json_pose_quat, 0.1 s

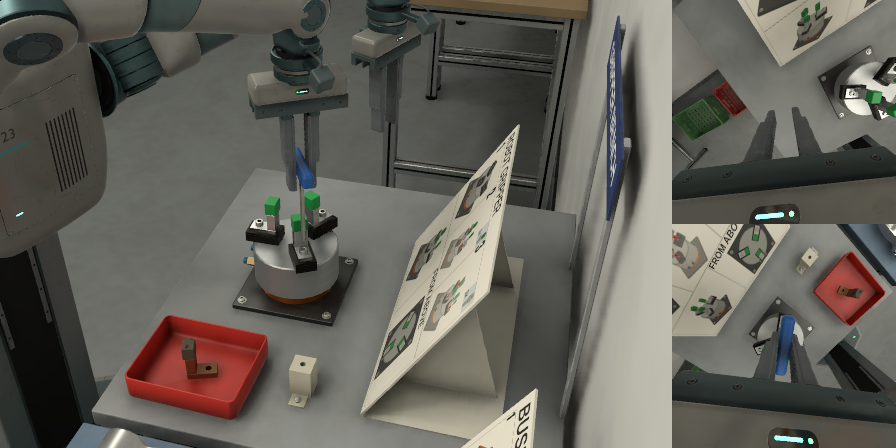R 508 155 251, 0 0 -100, -66 -75 0, 17. L 496 416 227, 0 0 -100, -9 -100 0, 28. Base. Camera 1092 -637 877, -45 68 -58, 84 55 0
{"right": {"position": [0.508, 0.155, 0.251], "rotation": [0.000, 0.937, -0.350, 0.000], "gripper": 0.017}, "left": {"position": [0.496, 0.416, 0.227], "rotation": [0.001, -0.999, 0.047, -0.002], "gripper": 0.028}, "base": [0.000, 0.000, 0.000]}

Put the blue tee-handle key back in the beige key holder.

{"right": {"position": [0.511, 0.151, 0.259], "rotation": [0.001, 0.993, -0.118, -0.001], "gripper": 0.000}}
